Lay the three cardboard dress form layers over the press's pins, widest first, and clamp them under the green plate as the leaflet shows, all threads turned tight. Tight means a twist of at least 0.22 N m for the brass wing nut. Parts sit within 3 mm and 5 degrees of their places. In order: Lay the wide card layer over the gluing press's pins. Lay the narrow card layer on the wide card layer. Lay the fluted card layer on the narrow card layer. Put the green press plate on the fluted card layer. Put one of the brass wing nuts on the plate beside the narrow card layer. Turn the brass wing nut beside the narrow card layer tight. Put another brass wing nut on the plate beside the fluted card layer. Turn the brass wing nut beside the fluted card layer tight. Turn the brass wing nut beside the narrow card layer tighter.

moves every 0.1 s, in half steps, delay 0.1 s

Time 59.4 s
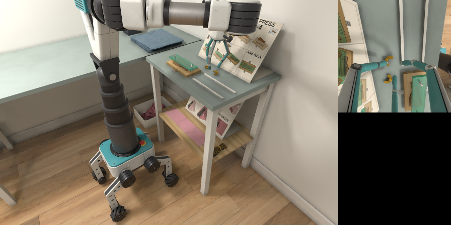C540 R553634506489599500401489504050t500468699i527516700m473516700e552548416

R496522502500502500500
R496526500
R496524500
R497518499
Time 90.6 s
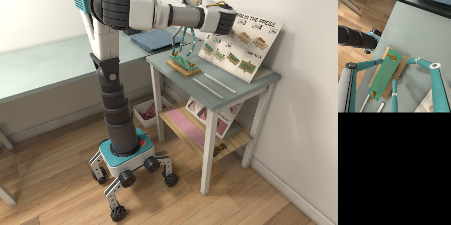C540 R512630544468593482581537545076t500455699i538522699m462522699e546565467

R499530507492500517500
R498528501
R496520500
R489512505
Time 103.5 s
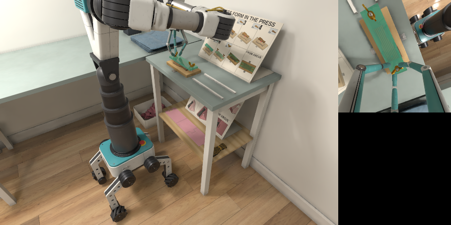C540 R506632543500600500415500553027t500480699i517508699m482511700e547570461

R489498494498626501500e501502497
R488498497498626501500i499503500e504488500
R488498499498626501500i499504501m501497500e503490501
R489498500499624498500
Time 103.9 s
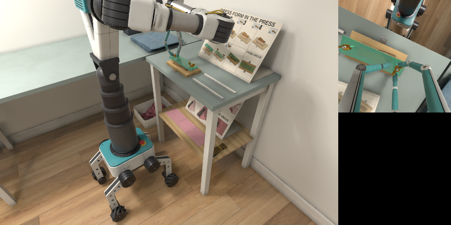C540 R504632542499600500481500598027t500480699i518507699m482512700e547570461

R487498501499624498500m501496499e496510502
R488498503500626500500i498505500e500494504
R489498505500626500500i498506500e502492504
R490498507500626500500m502495499e498502505
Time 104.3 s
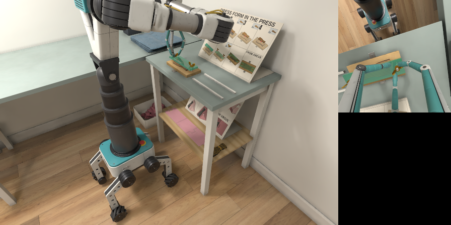C540 R503631542500600500543500590027t500480699i518507700m482512700e546570463

R492498508500626500500i498507500e493516505
R493498510500626500500m502494499e501494506
R495498509500626500500i498509500m502493498e501488506
R498498510500626500500i497510500e500494504
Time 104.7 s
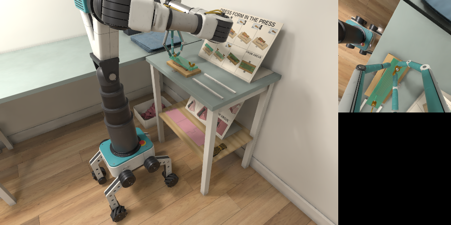C540 R501632544500600500595500531028t500480699i518505699m482513700e546570464

R500498509500622500500i497512500m503491498
R501498506500600500500m503489498
R500498504500574500500i497514501m503488498
R501498502499556498500i497516501m503486498
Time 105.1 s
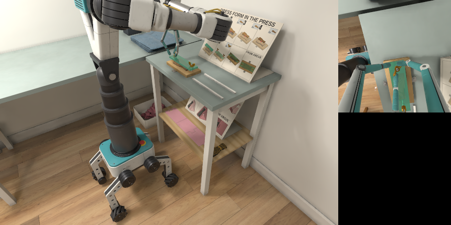C540 R501632545499600500597501476028t500480699i518503698m482515700e545572465

R497498499500488500500m503485498
Ri497518502m504483498
Ri497520501m504483497
Ri497520501m505483497
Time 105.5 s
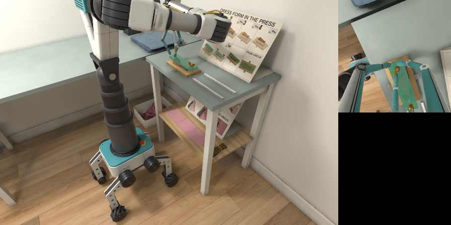C540 R501632545500600500597500476028t500480699i518505699m482514700e545572465

Ri496520501m505483497
R499498498500494500500i496521501
R498498496500472500500m505482496
R499494494499458498500i496522500m505481495
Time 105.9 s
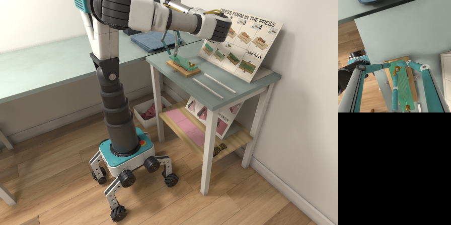C540 R501631545499600500599501483028t500480699i518507700m482513700e545572465

R499474494499464498500m506481495
R499458494500472500500i496520500
R503454492502462499500
R508460488502436499500i493518499
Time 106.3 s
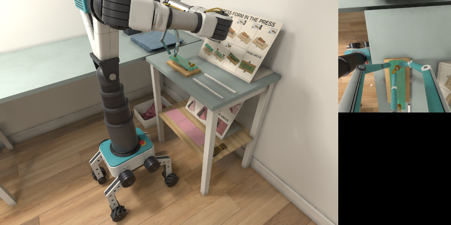C540 R501628544499600500600501503030t500480699i520513701m481505699e546568465

R519474479499402498500i492514498m503502500e517466475
R520484471500376500500i501489499m497513503e518468466
R520488467500362500500i502486500m496514503
R521490464500356500500i503485500
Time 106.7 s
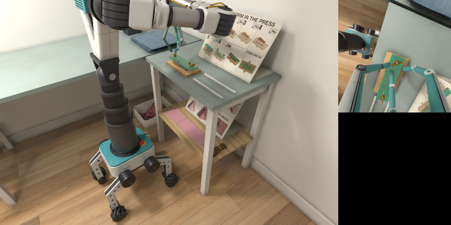C540 R505624540500600500577500564027t500480699i515518699m485506698e549563460

R524492465500354500500i502492500m498504501
R524496465499354498500
R524498465499354498500i501498500
R521498464499354498500i500499500
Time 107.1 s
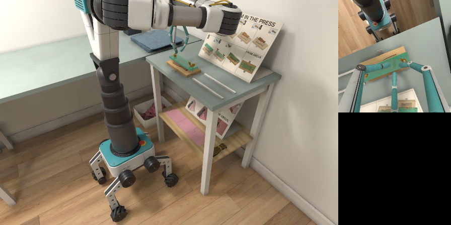C540 R509623534500600501513499599027t500480699i517511699m483509699e551561452

R523498464498354501500e509480452
R524498465498354501500e509480452
R524498465500354500500e507482451
R524498465500354500500e506488449
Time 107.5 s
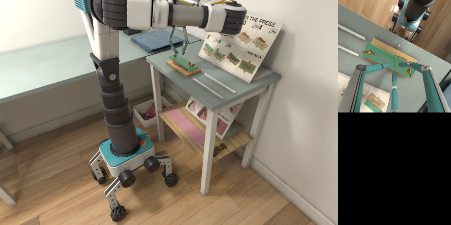C540 R514623528500600500426499568026t500480699i517510699m483510699e553557445

R525498463499354498500e504486450
R523498464499354498500e504486450
R524498465499354498500
R524498465500354500500
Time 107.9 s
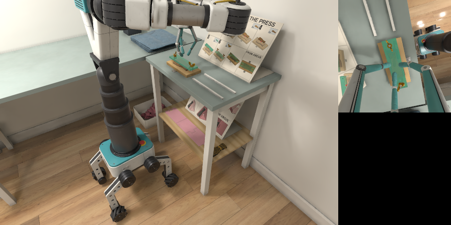C540 R518623521500600500401500490026t500480699i517510699m483510699e553555437

R524500465500354500500
R523502464500354500500
R523506464500354500500
R520508467500358500500e497492453
